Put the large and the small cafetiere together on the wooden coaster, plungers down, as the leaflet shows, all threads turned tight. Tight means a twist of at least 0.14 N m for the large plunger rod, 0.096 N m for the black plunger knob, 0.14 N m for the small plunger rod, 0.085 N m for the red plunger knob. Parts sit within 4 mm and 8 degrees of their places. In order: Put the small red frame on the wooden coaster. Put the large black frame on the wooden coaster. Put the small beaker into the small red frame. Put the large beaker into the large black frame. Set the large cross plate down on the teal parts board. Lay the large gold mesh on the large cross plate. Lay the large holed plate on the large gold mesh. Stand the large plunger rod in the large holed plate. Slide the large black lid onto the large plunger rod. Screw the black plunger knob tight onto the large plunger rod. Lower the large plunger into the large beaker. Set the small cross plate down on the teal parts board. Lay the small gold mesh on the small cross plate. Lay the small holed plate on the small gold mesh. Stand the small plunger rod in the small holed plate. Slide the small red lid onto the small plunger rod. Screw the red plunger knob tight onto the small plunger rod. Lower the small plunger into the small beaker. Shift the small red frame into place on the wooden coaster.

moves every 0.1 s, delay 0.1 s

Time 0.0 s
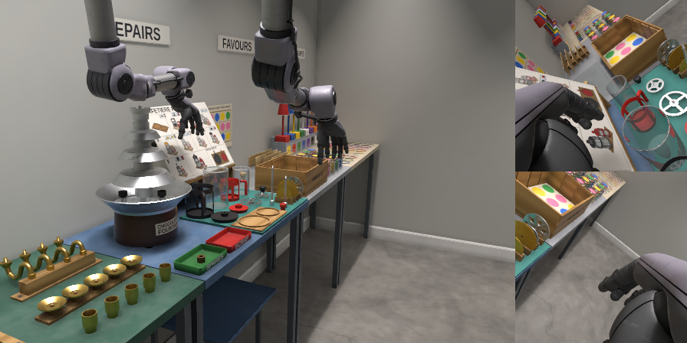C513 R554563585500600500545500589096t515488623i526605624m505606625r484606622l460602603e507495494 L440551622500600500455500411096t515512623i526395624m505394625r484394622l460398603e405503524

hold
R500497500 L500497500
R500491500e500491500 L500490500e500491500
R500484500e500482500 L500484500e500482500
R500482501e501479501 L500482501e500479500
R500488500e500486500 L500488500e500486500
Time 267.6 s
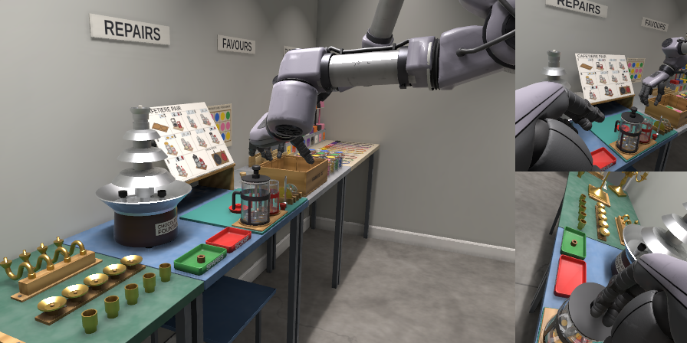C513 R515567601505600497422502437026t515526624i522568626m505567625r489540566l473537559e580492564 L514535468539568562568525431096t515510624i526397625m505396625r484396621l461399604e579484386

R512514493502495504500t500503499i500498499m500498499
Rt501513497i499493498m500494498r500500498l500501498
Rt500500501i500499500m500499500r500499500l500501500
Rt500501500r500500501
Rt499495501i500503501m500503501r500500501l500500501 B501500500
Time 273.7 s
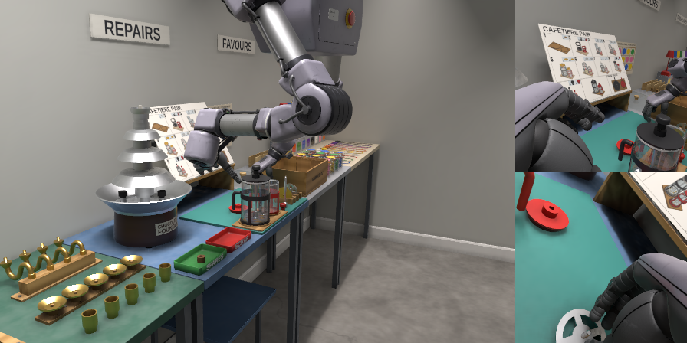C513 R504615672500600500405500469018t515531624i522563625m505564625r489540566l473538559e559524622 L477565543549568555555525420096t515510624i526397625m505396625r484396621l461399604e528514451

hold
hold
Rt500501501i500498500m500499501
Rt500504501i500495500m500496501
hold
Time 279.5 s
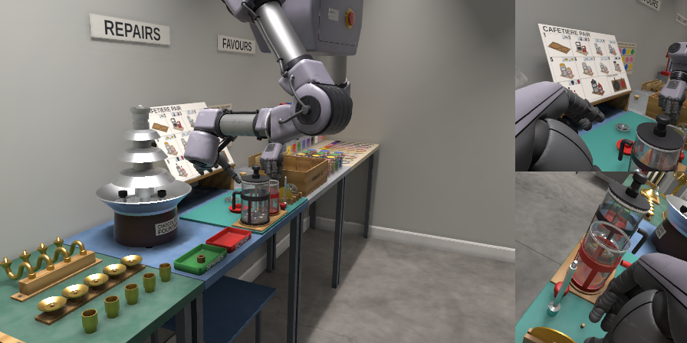C513 R522598652515599494453501412014t515533624i522562625m505562625r489540566l473538559e568525618 L477565543549568555555525420096t515510624i526397625m505396625r484396621l461399604e527514451

hold
hold
hold
hold
R500500499
hold
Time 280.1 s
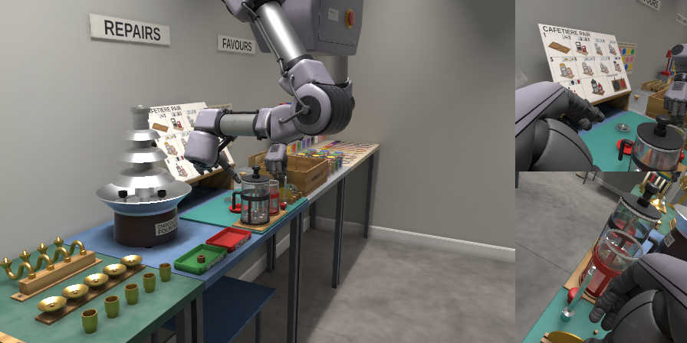C513 R524598651515599492455500411016t515531624i522562625m505563625r489540566l473538559e569524618 L477565543549568555555525420096t515510624i526397625m505396625r484396621l461399604e527514451

hold
hold
R501510499
R503519498
R503522498
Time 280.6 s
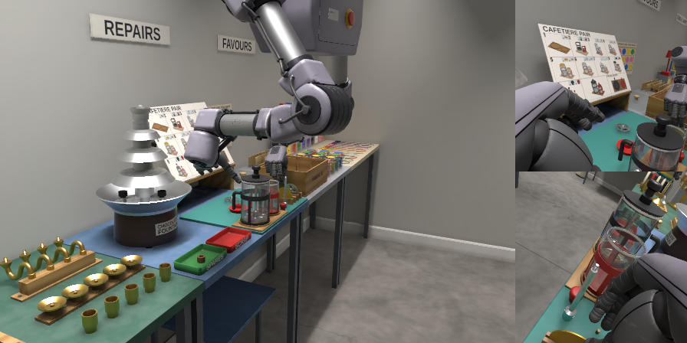C513 R525601651515599492455500411016t515531624i522562625m505563625r489540566l473538559e569525618 L477565543549568555555525420096t515510624i526397625m505396625r484396621l461399604e527514451

R503520499
R503513499
R501504499
hold
Rt500501500i500498500m500498500
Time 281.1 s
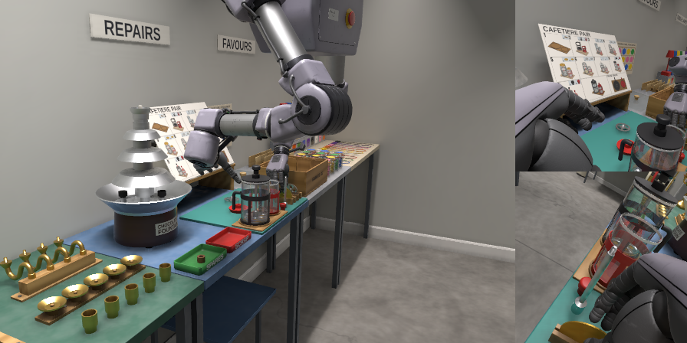C513 R526608650515599492455500411016t515531624i522562625m505563625r489540566l473538559e564526617 L477565543549568555555525420096t515510624i526397625m505396625r484396621l461399604e527514451

Rt500505500i500495500m500495500
hold
Rt500504500i500495500m500495500
Rt500504500i500495500m500495500
Rt500504500i500495500m500495500
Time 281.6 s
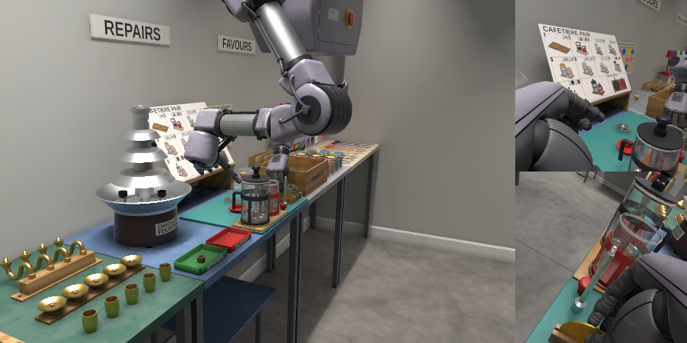C513 R526608650515599492455500411005t515536624i521557625m505557625r489540566l473538559e564526617 L477565543549568555555525420096t515510624i526397625m505396625r484396621l461399604e527514451

Rt500504500i500495500m500495500
Rt500504500m500496500
Rt500502499i500498499m500499499
Rt500508497i500496498m500498498r500500499l500500499
R500501500t501512495i500494497m500496497r500500497l500500497
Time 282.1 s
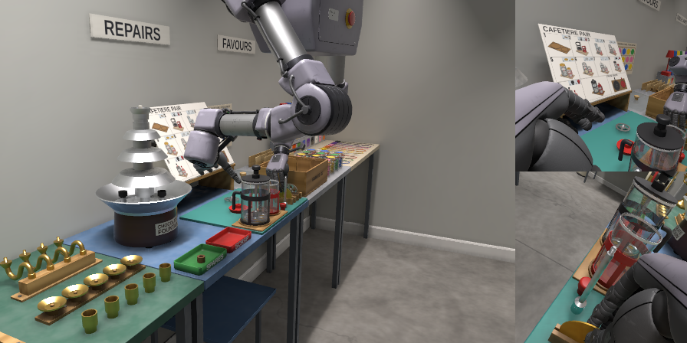C513 R526608650515599492455500411000t515539625i521553626m505553625r489540566l473538559e564526617 L477565543549568555555525420096t515510624i526397625m505396625r484396621l461399604e527514451

Rt501513495m500495497
Ri499493498r500500497
Rm500494497r500500497l500500498
Ri499493497l500500498
Rr500500497l500500498
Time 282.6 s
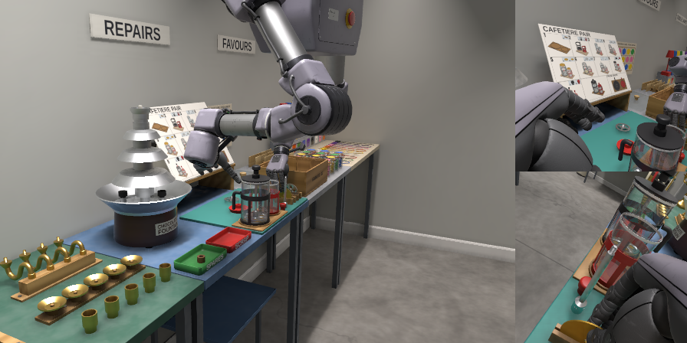C513 R526608650515599492455500411000t515540624i521552626m505552625r489540561l473538555e564526617 L477565543549568555555525420096t515510624i526397625m505396625r484396621l461399604e527514451

Rm500495498r500501497l500501498
R500498500
R500491500r500501498l500501498
R500484501
R501481501t502511496r500501498l500501498
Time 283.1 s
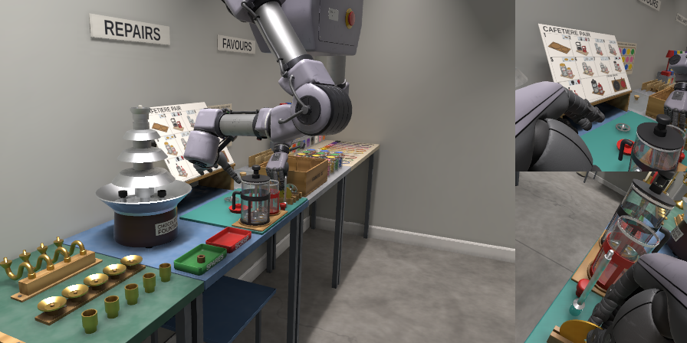C513 R526605650515599492455500410000t515540624i521552625m505552625r488541558l473539553e565526617 L477565543549568555555525420096t515510624i526397625m505396625r484396621l461399604e527514451

R499481501500502498500
R493483504500512493500
R486486508500524488500
R483489510499529486500
R484490509499530486500
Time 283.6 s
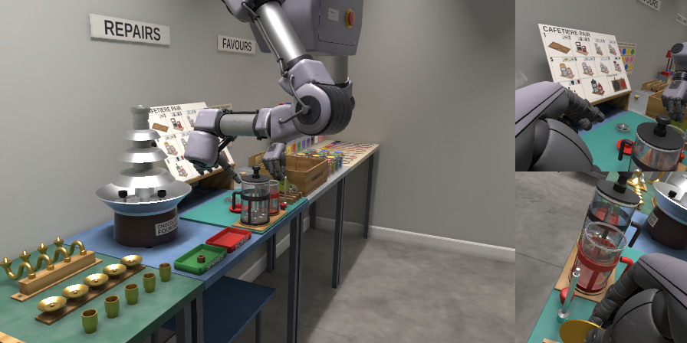C513 R522596652525596487436507424000t515540624i521552625m505552625r488542556l472540551e569524618 L477565543549568555555525420096t515510624i526397625m505396625r484396621l461399604e527514451

R484491508498530486500
R485491507497530486500
R486493506496529487500
R488495505496529487500
R488498504495530487500
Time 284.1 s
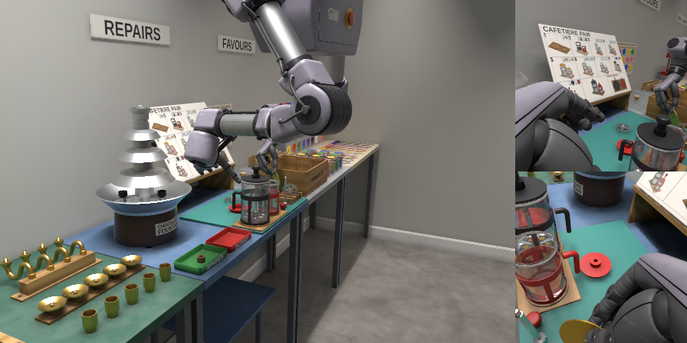C513 R515591656536586464409524467000t515540624i521552625m505552625r488542556l472540551e565523621 L477565543549568555555525420096t515510624i526397625m505396625r484396621l461399604e527514451

R488499504494531487500
R490501503494530487500
R492503503494529487500
R492506502493530487500
R491507502493529487500
